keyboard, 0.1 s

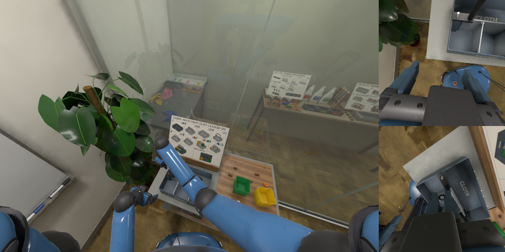R -140 721 378, -1 100 1, 63 0 78, 14. L -229 756 233, 9 90 42, 92 9 -39, 94. Base. Camera 994, 0 71 71, 100 0 0

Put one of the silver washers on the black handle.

R> a2 f20 w2 x3
